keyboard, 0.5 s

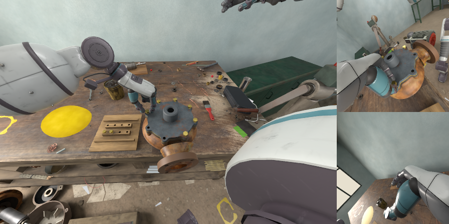R 280 52 662, -88 38 -30, -31 2 95, 84, tips 21 6 153, 30 110 155, 6 110 155. L -95 357 338, 1 100 1, -100 1 -3, 6, tips 22 -40 154, 24 -76 156, 9 -56 79. Base. Head -38 48. Camera 559, 0 74 67, 100 0 0

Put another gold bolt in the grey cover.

R> x1 L> z8 thumb 0 6 0 index 0 -6 0 middle 0 1 7
